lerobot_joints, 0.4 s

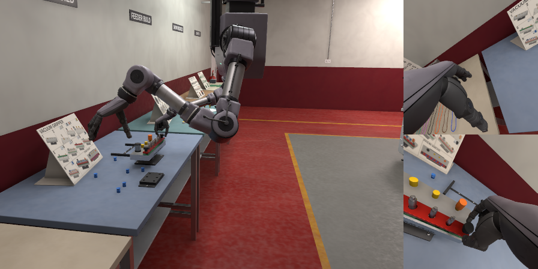R joints -26 39 102 10 -44 45, 355 -504 117, -1 -1 -100, 92 -40 -1, 16, tips 14 24 124, 22 68 125, 5 43 74, -11 40 66, -27 38 59. L joints 10 30 120 26 -90 14, 497 375 335, 0 0 -100, -100 0 0, 96, tips 15 12 123, 26 -105 124, 5 -106 125, -16 -106 122, -40 -102 103. Torso joints 689. Base. Camera 293 1498 615, -9 -97 -24, -100 9 1
{"right_j1.pos": -25.8, "right_j2.pos": 39.2, "right_j3.pos": 101.5, "right_j4.pos": 9.7, "right_j5.pos": -44.3, "right_j6.pos": 45.2, "right_grip.pos": 17, "right_thumb_x.pos": 14.5, "right_thumb_y.pos": 24.4, "right_thumb_z.pos": 124.0, "right_index_x.pos": 22.3, "right_index_y.pos": 67.7, "right_index_z.pos": 125.4, "right_middle_x.pos": 5.0, "right_middle_y.pos": 43.3, "right_middle_z.pos": 74.3, "right_ring_x.pos": -11.3, "right_ring_y.pos": 39.9, "right_ring_z.pos": 65.6, "right_little_x.pos": -27.1, "right_little_y.pos": 37.9, "right_little_z.pos": 59.4, "left_j1.pos": 10.1, "left_j2.pos": 29.6, "left_j3.pos": 119.9, "left_j4.pos": 26.2, "left_j5.pos": -89.7, "left_j6.pos": 14.3, "left_grip.pos": 100, "left_thumb_x.pos": 15.0, "left_thumb_y.pos": 12.0, "left_thumb_z.pos": 123.1, "left_index_x.pos": 25.9, "left_index_y.pos": -105.5, "left_index_z.pos": 124.4, "left_middle_x.pos": 5.0, "left_middle_y.pos": -106.2, "left_middle_z.pos": 125.3, "left_ring_x.pos": -16.1, "left_ring_y.pos": -106.3, "left_ring_z.pos": 121.7, "left_little_x.pos": -39.7, "left_little_y.pos": -102.0, "left_little_z.pos": 103.2, "t1.pos": 689.2, "forward.pos": 0.0, "left.pos": 0.0, "turn_left.pos": 0.0}

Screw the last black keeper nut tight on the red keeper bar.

{"right_j1.pos": -26.1, "right_j2.pos": 53.0, "right_j3.pos": 98.3, "right_j4.pos": 60.3, "right_j5.pos": -33.0, "right_j6.pos": -15.7, "right_grip.pos": 17, "right_thumb_x.pos": 14.5, "right_thumb_y.pos": 24.5, "right_thumb_z.pos": 124.0, "right_index_x.pos": 22.2, "right_index_y.pos": 67.4, "right_index_z.pos": 125.4, "right_middle_x.pos": 5.0, "right_middle_y.pos": 43.7, "right_middle_z.pos": 73.7, "right_ring_x.pos": -11.5, "right_ring_y.pos": 40.2, "right_ring_z.pos": 65.1, "right_little_x.pos": -27.4, "right_little_y.pos": 37.8, "right_little_z.pos": 59.5, "left_j1.pos": 10.1, "left_j2.pos": 29.5, "left_j3.pos": 120.0, "left_j4.pos": 26.1, "left_j5.pos": -89.7, "left_j6.pos": 14.3, "left_grip.pos": 100, "left_thumb_x.pos": 15.0, "left_thumb_y.pos": 11.9, "left_thumb_z.pos": 123.1, "left_index_x.pos": 25.9, "left_index_y.pos": -105.4, "left_index_z.pos": 124.4, "left_middle_x.pos": 5.0, "left_middle_y.pos": -106.2, "left_middle_z.pos": 125.3, "left_ring_x.pos": -16.1, "left_ring_y.pos": -106.3, "left_ring_z.pos": 121.7, "left_little_x.pos": -39.7, "left_little_y.pos": -102.0, "left_little_z.pos": 103.2, "t1.pos": 689.1, "forward.pos": 0.0, "left.pos": 0.0, "turn_left.pos": 0.0}
